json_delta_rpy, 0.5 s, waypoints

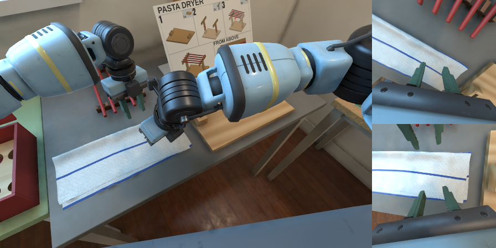R 473 30 96, 28 29 -91, 60 -79 -7, 40. L 573 95 95, -14 -1 -99, 58 -81 -7, 40. Base. Head -8 53. Camera 193 -10 506, 60 -8 -80, -14 -99 0

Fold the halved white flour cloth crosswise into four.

{"right": {"position": {"x": 0.1, "y": -0.1, "z": -0.2}}, "left": {"position": {"x": 0.1, "y": 0.0, "z": -0.1}, "rotation": {"roll": 0.0, "pitch": -0.1, "yaw": 0.0}}, "base": {"forward": 16.5, "left": 52.7, "turn_left": -12.9}, "head": {"pan": -0.1, "tilt": -0.1}}
